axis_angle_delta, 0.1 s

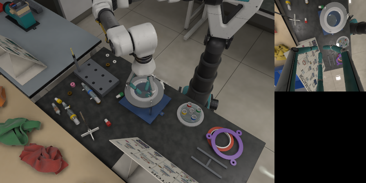R 499 -276 386, -1 1 -100, -38 92 2, 22, tips 0 -17 200, 15 9 200, -15 9 199. Base. Camera 988 -136 1130, -53 -19 -82, -30 95 -2

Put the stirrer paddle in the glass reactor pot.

position: 2.7 -7.9 -3.0; rotation: -0.03 0.00 -1.00 14.5; gripper: 2.2; thumb: 0.0 0.0 0.0; index: 0.0 0.0 0.0; middle: 0.0 0.0 0.0
base: 0.0 0.0 0.0
